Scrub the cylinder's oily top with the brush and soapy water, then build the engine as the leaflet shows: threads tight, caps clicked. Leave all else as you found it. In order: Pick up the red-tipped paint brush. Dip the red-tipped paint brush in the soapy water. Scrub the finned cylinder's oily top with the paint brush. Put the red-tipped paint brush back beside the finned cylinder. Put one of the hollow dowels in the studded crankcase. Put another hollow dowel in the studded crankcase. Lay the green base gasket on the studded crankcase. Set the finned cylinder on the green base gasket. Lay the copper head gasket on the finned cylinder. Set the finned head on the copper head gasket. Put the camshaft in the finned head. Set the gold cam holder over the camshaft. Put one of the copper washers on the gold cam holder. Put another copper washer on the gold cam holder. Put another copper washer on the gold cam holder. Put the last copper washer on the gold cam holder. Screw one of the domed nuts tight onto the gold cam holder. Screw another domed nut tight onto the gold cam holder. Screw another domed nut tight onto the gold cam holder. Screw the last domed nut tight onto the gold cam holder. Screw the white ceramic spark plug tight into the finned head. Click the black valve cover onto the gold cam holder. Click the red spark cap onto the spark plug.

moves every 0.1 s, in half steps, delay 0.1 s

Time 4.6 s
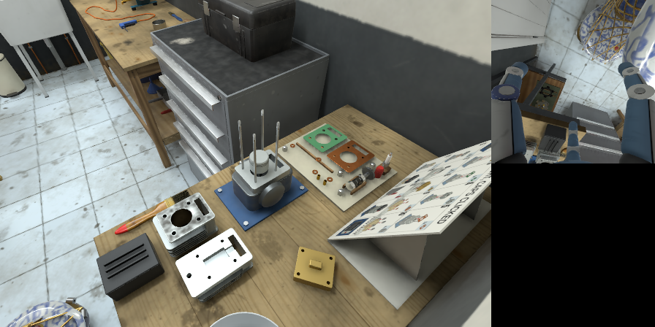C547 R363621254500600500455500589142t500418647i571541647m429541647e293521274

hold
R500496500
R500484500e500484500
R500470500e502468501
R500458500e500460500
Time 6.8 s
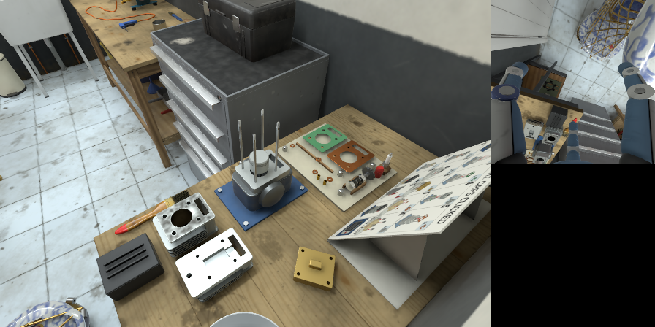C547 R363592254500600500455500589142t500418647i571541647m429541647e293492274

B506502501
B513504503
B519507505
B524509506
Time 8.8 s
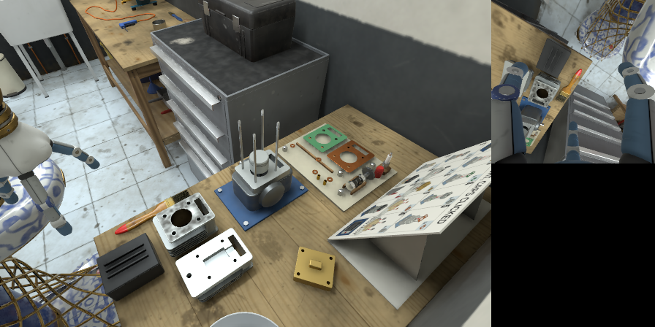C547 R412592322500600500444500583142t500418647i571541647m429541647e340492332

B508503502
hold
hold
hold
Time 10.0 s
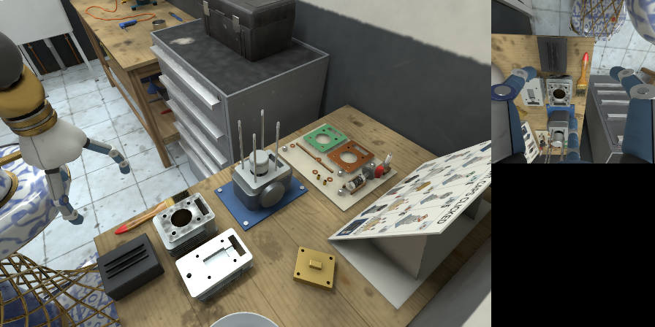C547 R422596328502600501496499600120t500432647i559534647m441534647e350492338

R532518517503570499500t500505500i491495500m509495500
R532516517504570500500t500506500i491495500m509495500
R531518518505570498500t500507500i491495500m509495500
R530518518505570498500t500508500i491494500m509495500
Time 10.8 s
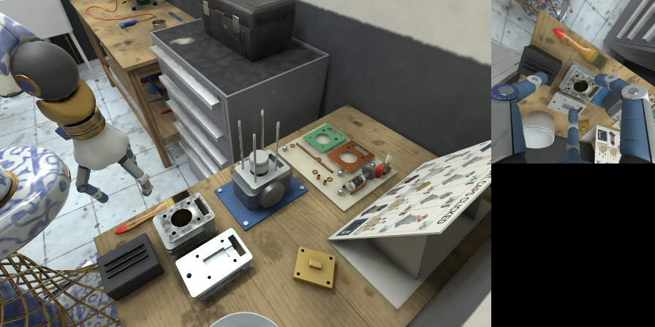C547 R436604336506600503586493551079t500449647i540523647m461523647e365495344

R523518519506570500500t500504500
R523518517507570498500t500501499
R521516519507568498500t500507499i490494498m510494498
R519518518508570501500t500503500i499500500m501499500
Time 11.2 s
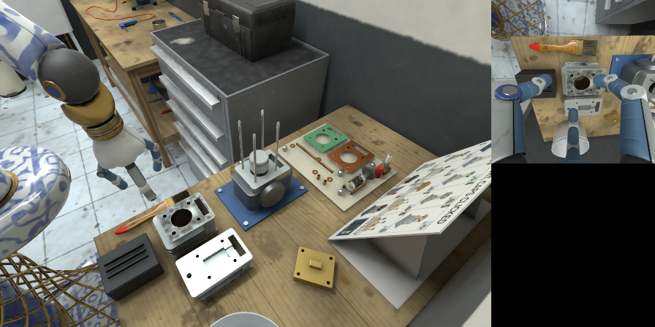C547 R441608341508600505600492500072t500455647i538522647m463522647e371498348

R516518519508570501500
R516518519509570499500
R514518520509568499500t500499500
R512518520508568501500
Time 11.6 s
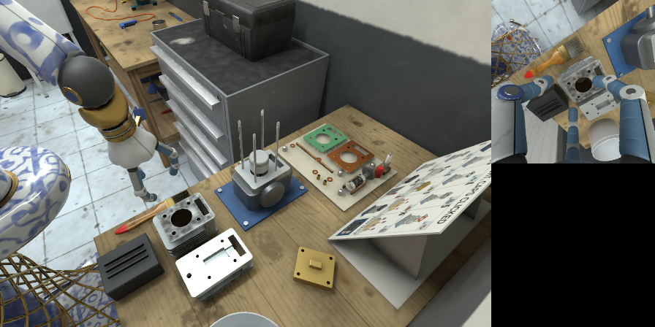C547 R445612345510599506586494449068t500458647i536521647m464521647e375500352

R510520519508570501500
R508520518510570502500
R506518517510568502500
R508518518510568502500
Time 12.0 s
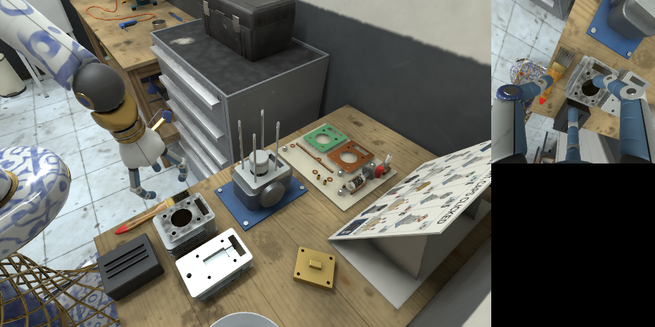C547 R447616349512599507548501412069t500457647i537522647m464521647e378503358

R505520519510570502500
R504520517510570502500e507514533
R502520516510568502500e508514531
R502522518512568502500e507514526
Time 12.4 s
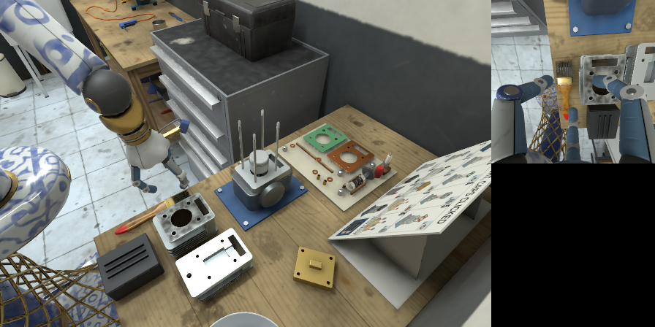C547 R448621353514599508497509400069t500457647i537522647m464521647e380506364

R501522515512568502500e507514526
R501522515512568502500e507516526
R501524515512568502500
R501524515512568502500
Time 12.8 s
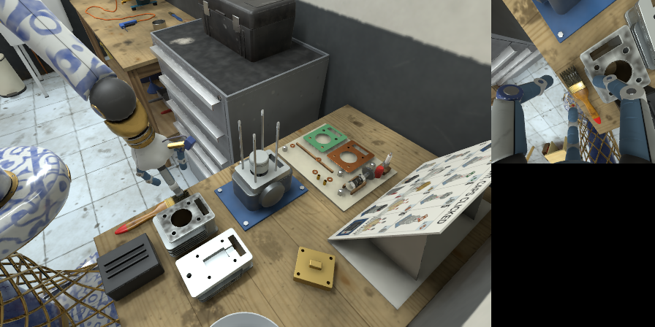C547 R449627358516598510442517421069t500457647i537522647m464521647e383510371

R499528515512562502500
R498528512512552502500
R500518506506530500500
R500506500502510501500
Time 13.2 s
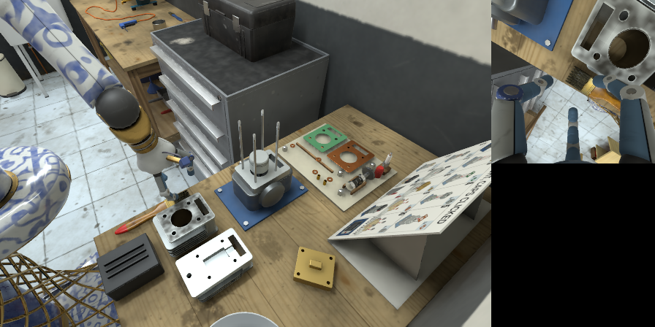C547 R449632360518598510416521449069t500457647i537522647m464521647e385513375

hold
R500498500
R499502502
R495516513500498500500
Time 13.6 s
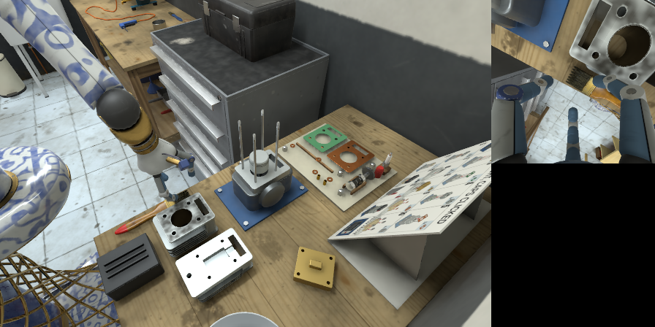C547 R449632360518598511416521450069t500457647i537522647m464521647e385513375

R489532524500496500500
R489542524500496500500
R491544518500496500500
R497538507
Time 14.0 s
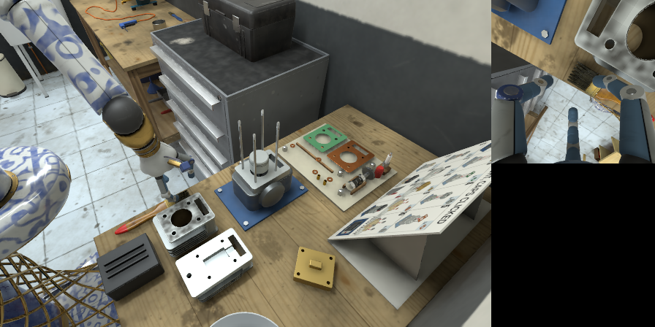C547 R447640365517598511417521448069t500457647i537522647m464521647e387516377

R504528495
R509514488
R509504486
R509500486
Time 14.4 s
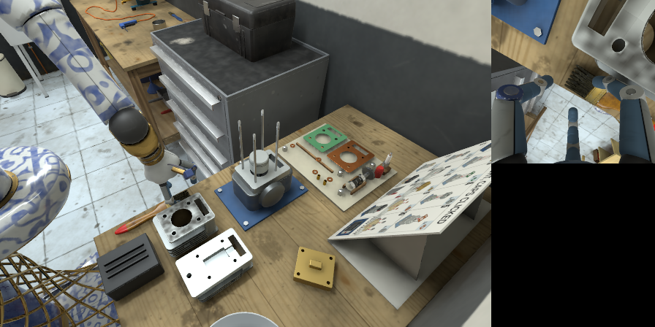C547 R448645364517598511418521447068t500457647i535522647m464521647e391519376

R510500485i503500500
Ri505500500
R505500493i507500500
Ri507500500
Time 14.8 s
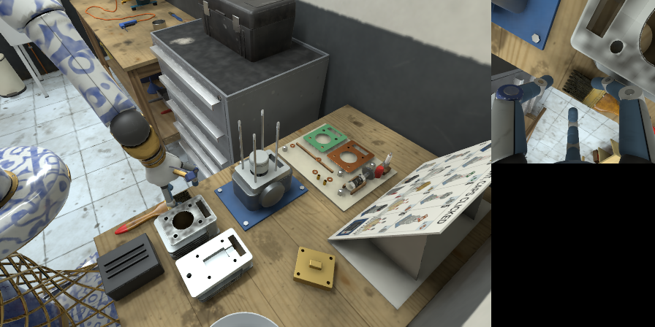C547 R449645362517598511417521447067t500457647i534521647m464521647e392520376

Ri507500500
hold
hold
hold
hold
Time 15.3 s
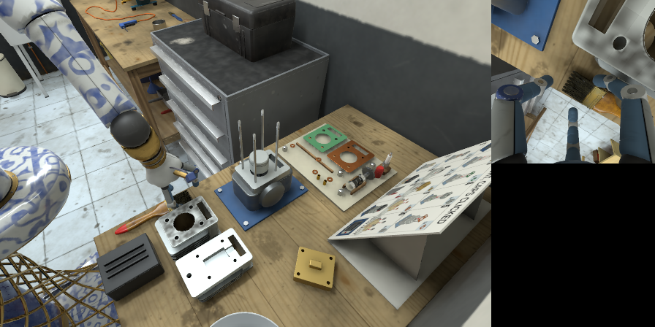C547 R449645362517598511417521447070t500457647i538521647m464521647e393520375

R482508491t500501500i500500499
R466516483i499500500
R473522487i498500500
R489526496i498500500
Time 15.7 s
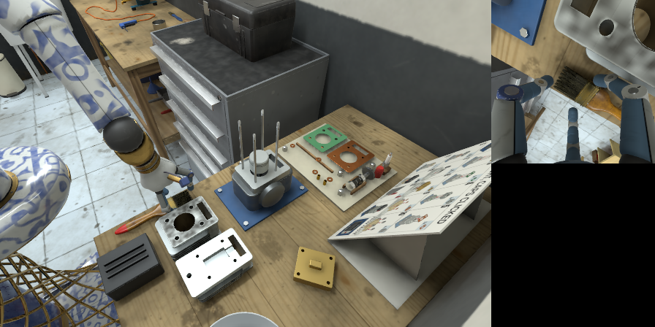C547 R445647360518598511418521447070t500458647i538521646m464521647e393519373

R496518499
hold
hold
hold
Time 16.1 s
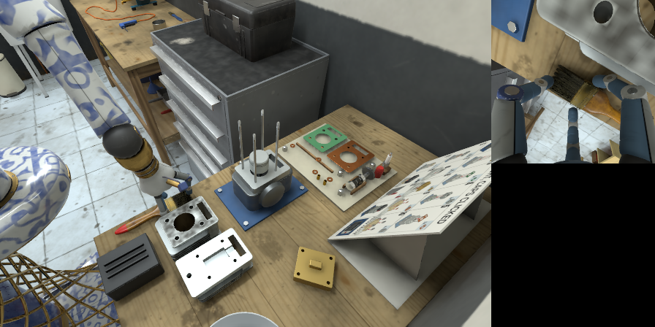C547 R444650359518598511418521447069t500458647i537521646m464521647e395520372

R500498500i499500501
R500496500
hold
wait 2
Rt500516500i482490500m518490500
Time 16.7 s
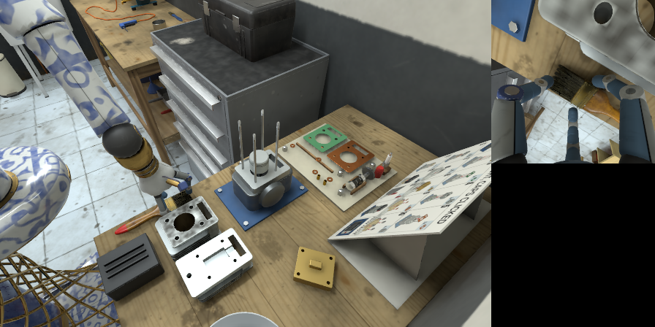C547 R444650359518598511418521447068t500458647i536521647m464521647e395520372

hold
Ri476486493m524486493
Ri472488489m528487489
Ri472491489m527491489
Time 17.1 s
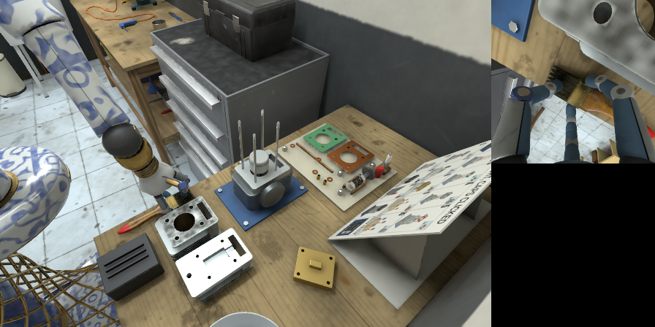C547 R444650359518598511418521447044t500473647i530510648m470510648e395520372

Ri473495491m527495491
Ri473497491m527497491
Rt500502499
Ri473496491
hold
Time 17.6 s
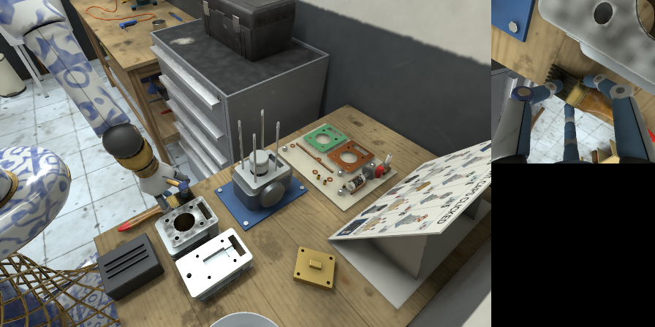C547 R444650359518598511418521447043t500474646i530510648m470509648e395520372

hold
R500484500
R500466500500498500500
R501452498
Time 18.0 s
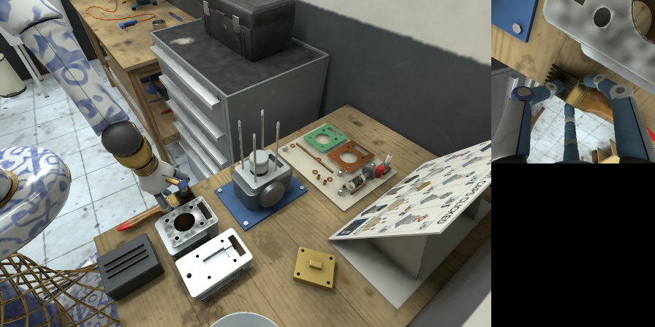C547 R444647359518598511418521447043t500474646i530509648m470510648e394519372

R504440495499496497500
R513424482498484495500e458464492
R524410464494468493500
R536412445491452490500
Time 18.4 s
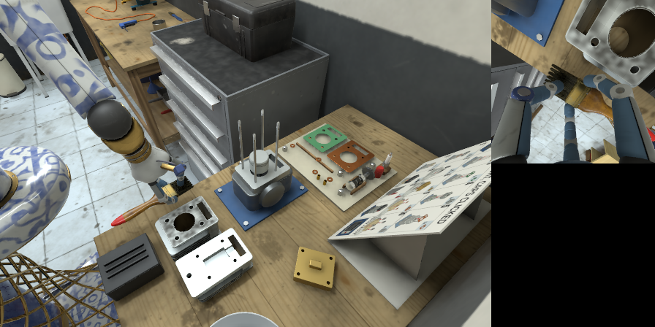C547 R446632356519597512424523439043t500474646i530510648m470510648e386512371

R544424431488442487500
R546440424486436486500
R546454424485436484500
R547464422483436483500
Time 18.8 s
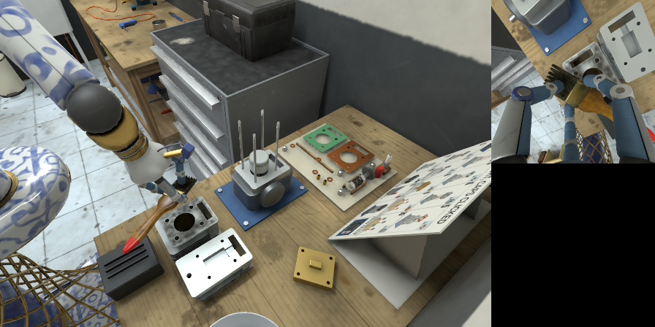C547 R456617341524596512460521411043t500474646i530509648m470510648e383506361

R547470422482436485500
R546476424482436485500
R546482424481436482500
R547484422479436481500
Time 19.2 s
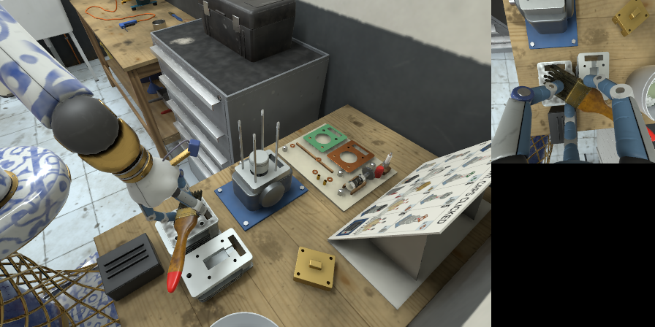C547 R466611324530594513510510401043t500474646i530509648m470510648e387506350

R546488424477438483500
R546490424477438483500
R545492423477438483500
R545494421475438482500e528528449
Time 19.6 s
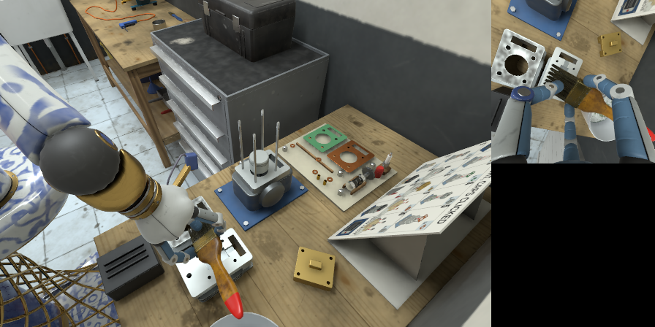C547 R477608306536592513555490417043t500474646i530509648m470510648e394510338

R547496422473438481500e529532447
R548500424473440481500e527534442
R547502422473440481500e524538438
R547504422471440480500e522544438
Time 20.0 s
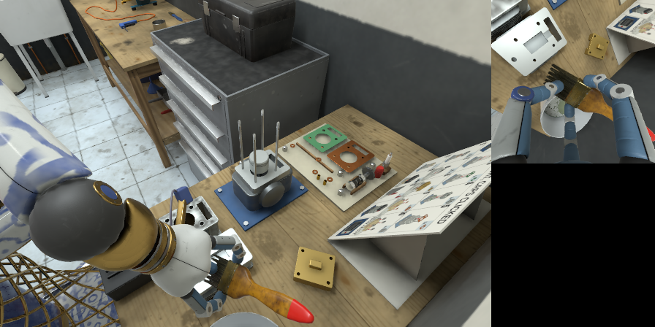C547 R489607287543589514585465460043t500474646i530509648m470510648e402520322

R546506424469442480500
R546510424469442480500
R543514427469444482500
R536518441474456484500
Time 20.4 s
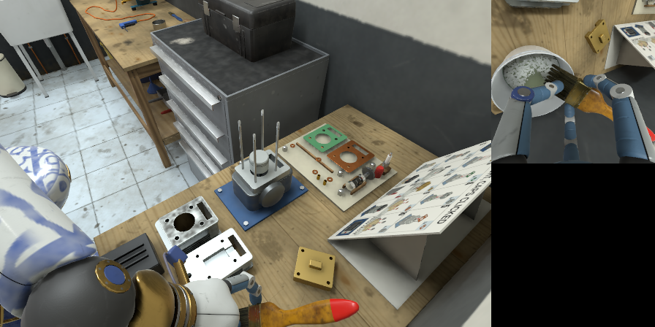C547 R498609272549586514587450503043t500474646i530509648m470510648e405529311

R526518461483470489500
R513512482490486494500
R504504495497496497500
hold
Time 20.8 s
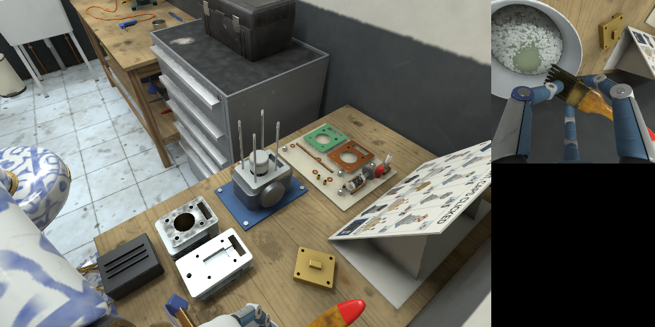C547 R502612264552585514581447525043t500474646i530509648m470510648e407539303

hold
R494522498501504503500
R489548496502506505500
R485572494504504501500
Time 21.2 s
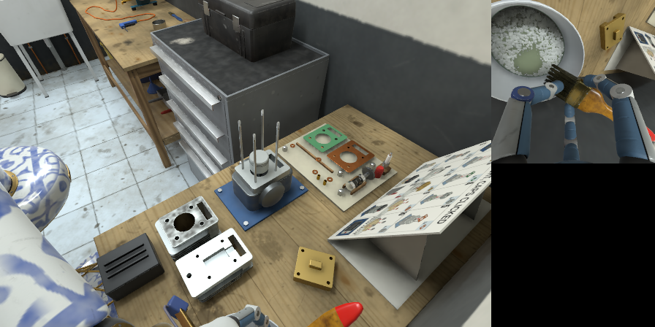C547 R502615264551585514582447523043t500474646i530509648m470510648e408539303

R484588496503502497500
R484586496501500496500
R486574497501500496500
R490556498501500496500
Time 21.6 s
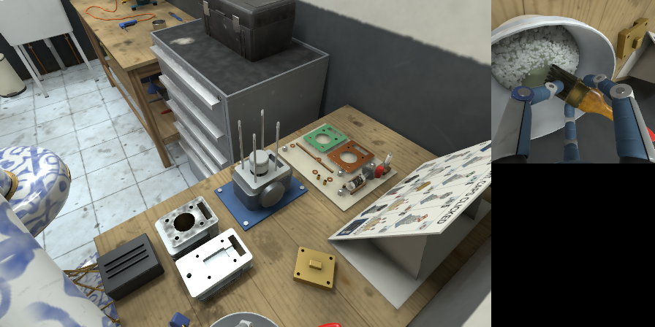C547 R499633263552584515581446521043t500474646i530509648m470510648e408545299

R494538500
R496520499
hold
Rt500499501
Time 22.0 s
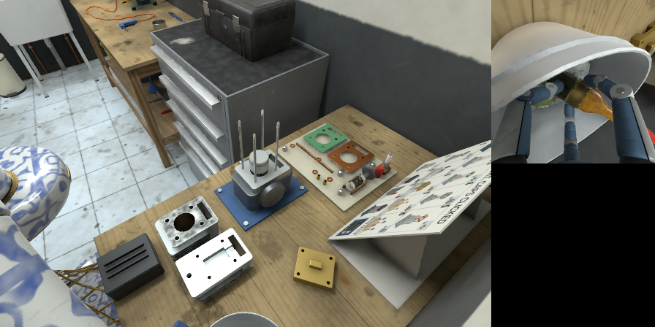C547 R498641263554583516580444521043t500475646i530509648m470509648e408549296

hold
hold
R504474501
R507448503499500502500
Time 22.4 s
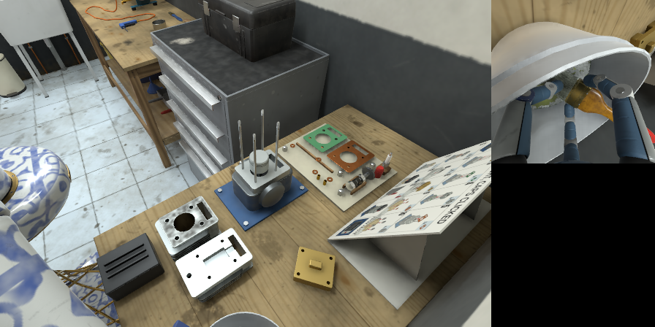C547 R498640263553583516580444521044t500474647i530509648m470509648e408549296

R511422504498500506500e506470530
R516404504497500507500
R518396505497500507500
R512400509499504508500
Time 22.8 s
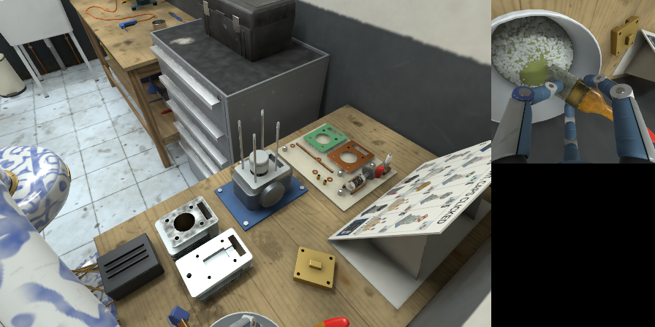C547 R500622264550585514582448522044t500474647i530509648m470509648e409543301

R493426529510526514500
R472456551518548520500
R461476562521560523500
R459484563520564525500
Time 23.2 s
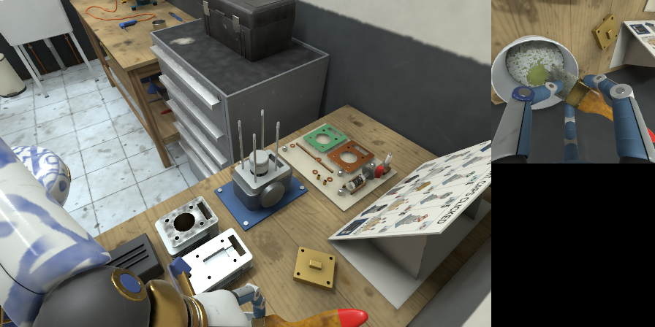C547 R497608271543590510590458496044t500474647i530509648m470509648e408533310

R459488563518566526500
R458492565517566524500
R458494565513566522500
R458492565511568521500
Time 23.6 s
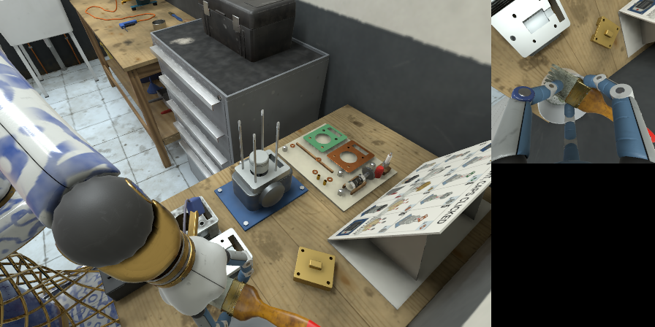C547 R487606285530595505582477447044t500474647i530509648m470509648e406524325

R460494566509568521500e495488575
R460496566507570520500
R460496566504570519500
R459496563502570518500
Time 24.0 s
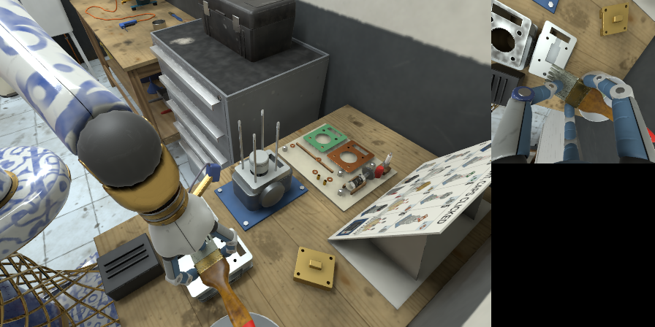C547 R478605299517599499546491412044t500474647i530509648m470510648e404520341

R459498563500570517500
R460500564496570516500
R460500566494570515500
R458500565493570512500
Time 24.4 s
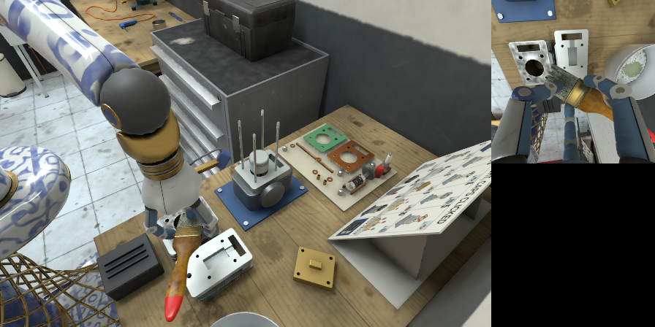C547 R469604313503600493495493400044t500474647i530509648m470510648e401519356

R459500563489570511500
R460502564487570512500
R460504564486570510500e489530569
R461508562484568509500
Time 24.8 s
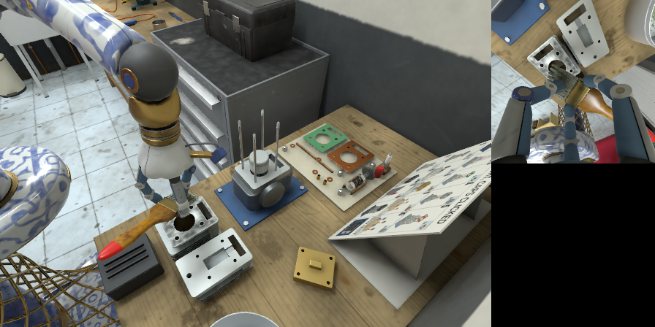C547 R459605327489598487446483418044t500474647i530509648m470510648e397521371

R467512554485558507500
R474516541487544506500
R485510522492524503500
R495502507497508501500
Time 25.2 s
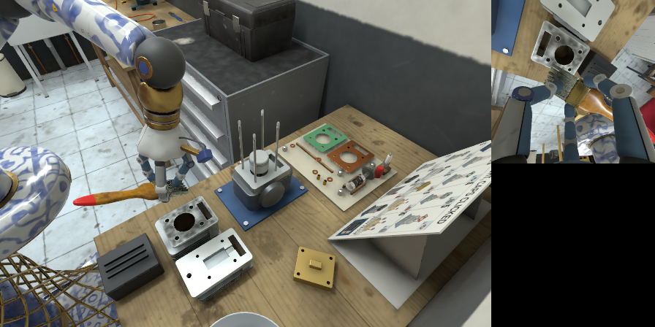C547 R452607338479596483420472447044t500474647i530509648m470510648e395528383

hold
hold
R507520503502500501500
R518542505503500499500
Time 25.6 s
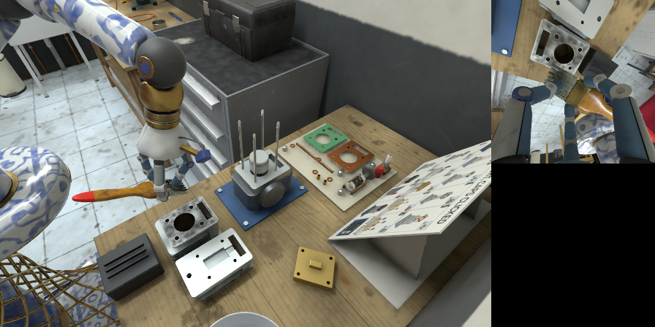C547 R452608338478596483419472448044t500474647i530509648m470510648e395528384

R527560508501502496500
R531570510501502496500
R526562510
R519546505501500496500
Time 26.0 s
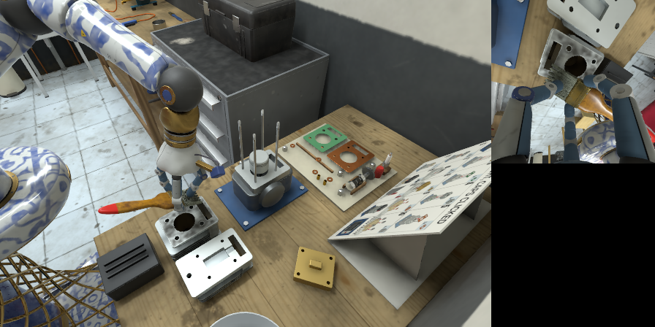C547 R458622340479596484418474448044t500474647i530509648m470510648e400535384

R510530502
R502520501
R494510498
R486502492
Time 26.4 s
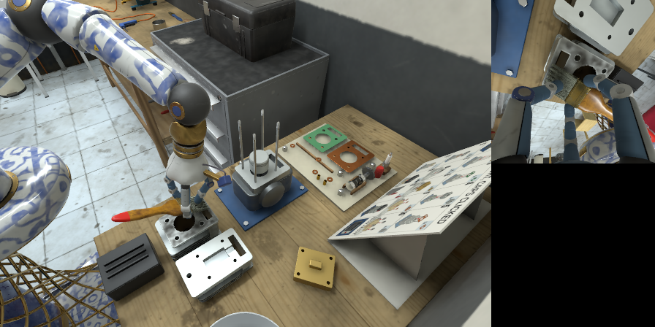C547 R459628341481597485418475448044t500474647i530510648m470510648e403539384

R469500480
R461500472t500499500
R471500480
hold
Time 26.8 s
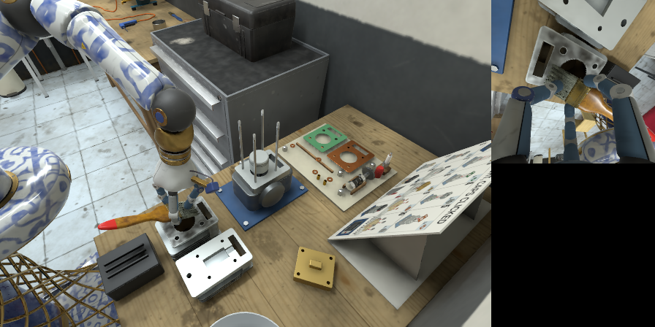C547 R453628337481597485418476448044t500474647i530510648m470510648e401536384

hold
Rt500499500
R495500496
R471500480e492492503
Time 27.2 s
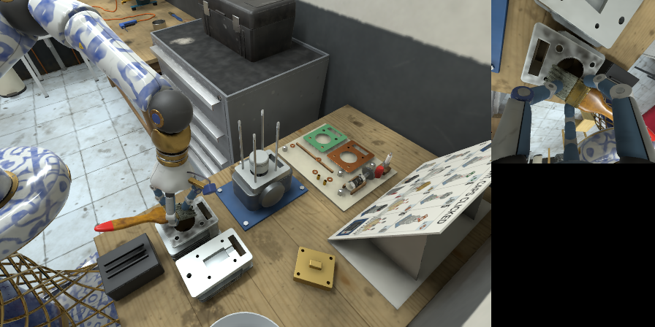C547 R453628336481597485418476448044t500473646i530510648m470510648e401536384

R445500464e486482503
R435500458
R437500457
R449500465t500500501
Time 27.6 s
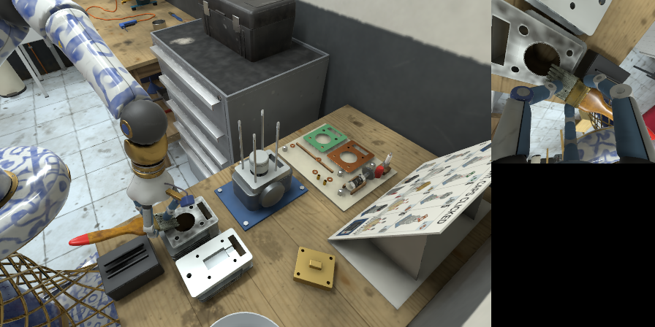C547 R441629329481597485418476448044t500473646i530510648m470510648e398532384

R462498475t500501501
R480492486
R500484500
R532486523
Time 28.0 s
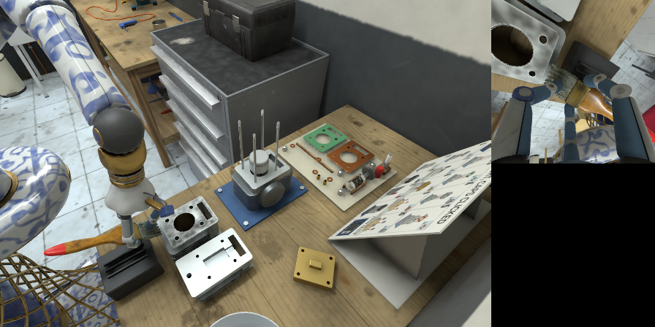C547 R435628324481597485418476448044t500474647i530510648m470510648e396528382

R562492541
R579498552
R582500555
R576502553
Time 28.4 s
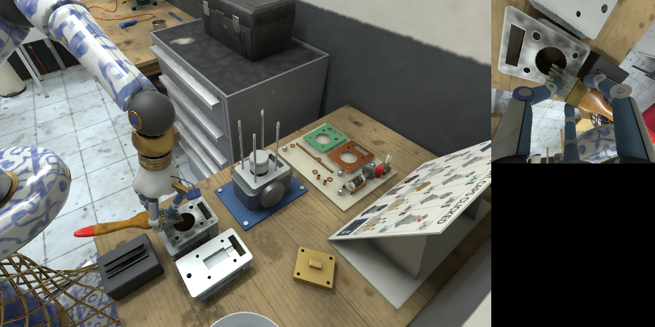C547 R448626333480597484418475448044t500474647i530510648m470510648e398532384

R566506545
R541512526
R514516508
R495510496
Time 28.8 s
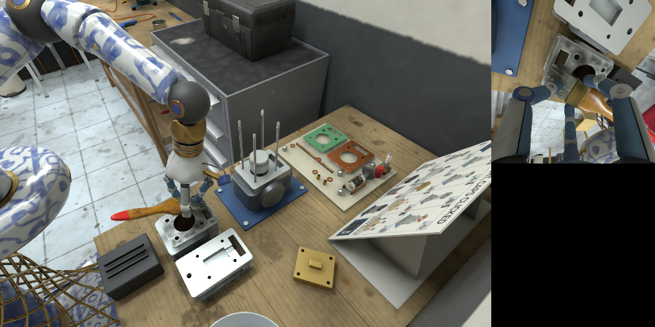C547 R460628341480597484418475448043t500474647i530510648m470510648e403539384

R485504490
R471502480t500499500
R459502474t500498499e487488506
R469502480
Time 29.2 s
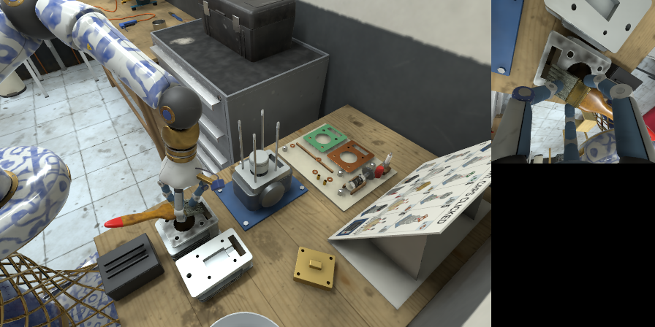C547 R455628338481597485418476448044t500474647i530510648m470510648e402538384

hold
hold
R500500500499500502500t500499502
hold
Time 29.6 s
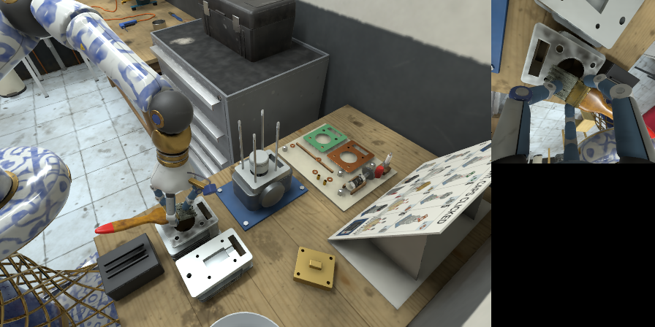C547 R453629336481597485418476448044t500473646i530510648m470510648e401537384

R495500496
R469502480t500501501
R443504463t500501500
R432504455
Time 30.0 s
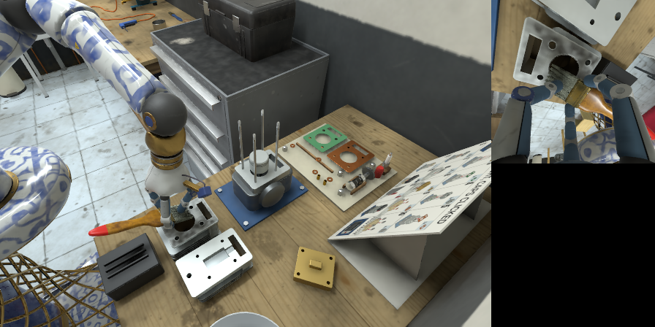C547 R449628334481597485418476448044t500474647i530510648m470510648e400535384

R434504455
R445502464
R459500474
R478494485
